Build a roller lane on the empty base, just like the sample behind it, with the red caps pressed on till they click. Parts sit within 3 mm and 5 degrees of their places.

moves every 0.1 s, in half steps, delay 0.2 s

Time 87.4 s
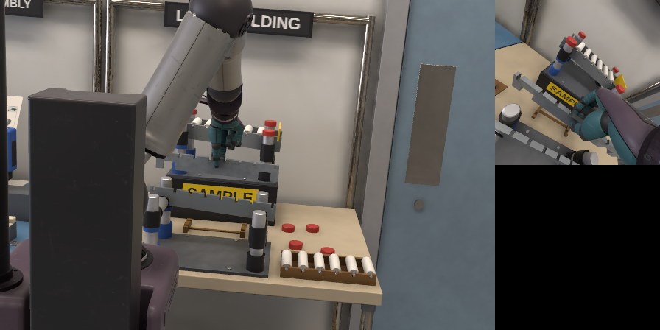C513 R486584614498600508506492600005t515537624i523558625m506557626r490541557l478541552e488498502

R496508450
R497508463e511510464
R498508464498498504500e525518462
R497506463e544530456
R491508460497496505500e593566446
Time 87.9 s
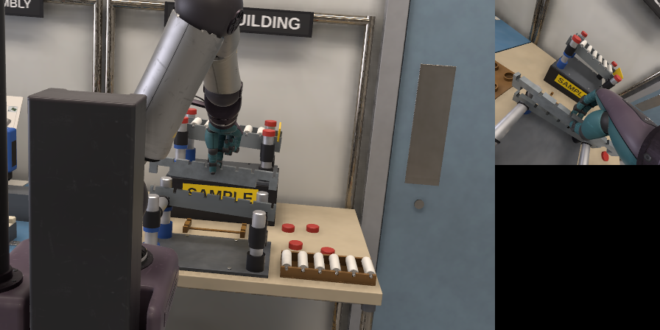C513 R485585598496600508506493600006t515537625i523558625m506557626r490542556l478542551e485497487

R494508460497498503500e642614438
R502512456501500502500e649638434
R505520448e645666435
R503530439501502502500e630686440
R498540446501502502500e601668457
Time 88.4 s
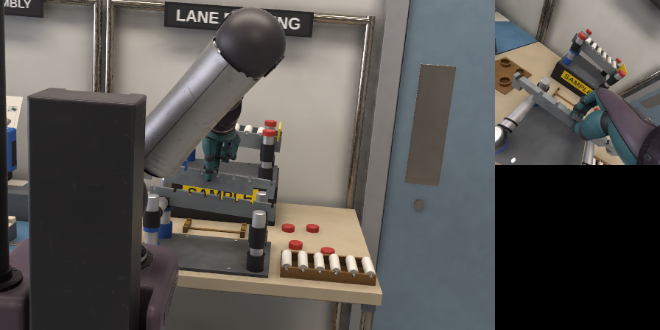C513 R484587590493600506505494600006t515537625i523558625m506557626r490542556l478542551e504512476

R500548463e563620475
R499542480e529562491
hold
hold
hold
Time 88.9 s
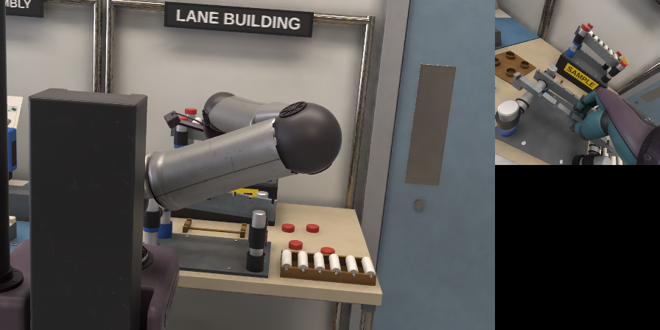C513 R484595581492599508506493600006t515537625i523558625m506557626r490542556l478542551e522540468

Rt499511496r500501499l500500499
hold
hold
hold
hold
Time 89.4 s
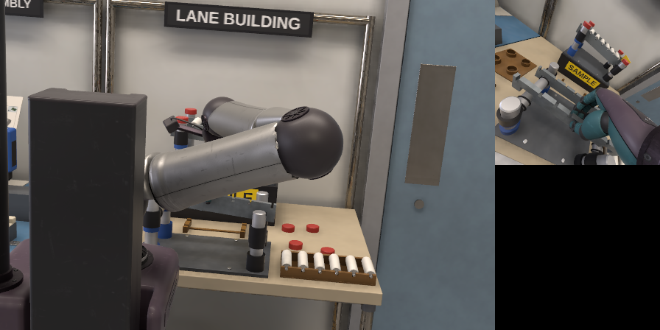C513 R484597581493599507506493600006t515537624i523558625m506557626r490543556l478542551e523541468

R498498501
hold
hold
hold
R499506496498498501500
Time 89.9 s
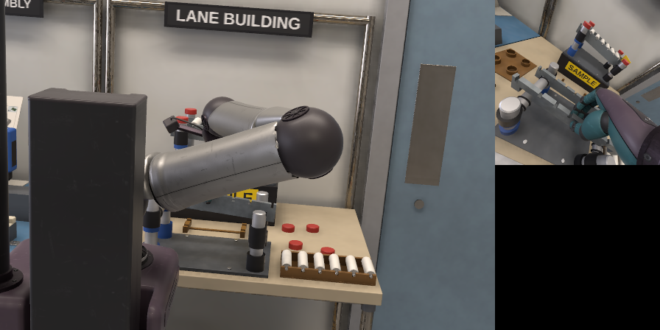C513 R484597581493599507506493600006t515537624i523558625m506557626r490543556l478542551e523541468

R498512491497494500500
R498518489
R498520491497494500500
R498522494
R499522498
hold
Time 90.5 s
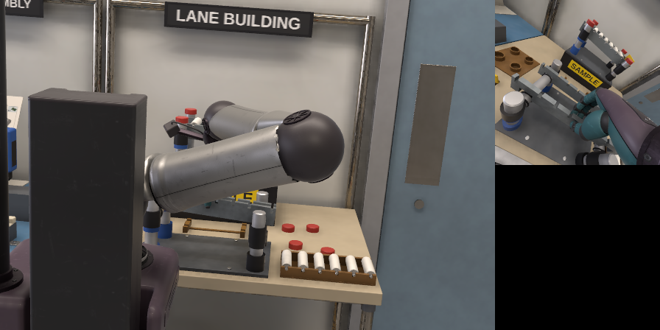C513 R484599580492600506503495600006t515537624i523558625m506557626r490543556l478542551e523542467

hold
hold
hold
R499508498
R499514498
